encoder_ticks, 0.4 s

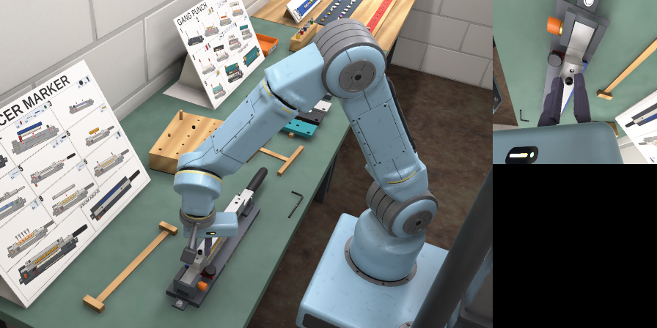R joints -45 26 -10 119 -3 41 77, 406 258 947, 1 0 -100, 85 53 1, 17. Torso joints 519. Base. Camera 85 862 1717, 28 -73 -62, -90 -42 9
1538,2343,1931,3399,2014,2518,2919,17,519,0,0,2048

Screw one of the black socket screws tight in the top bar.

1658,2338,2095,3402,1892,2519,2437,17,519,0,0,2048
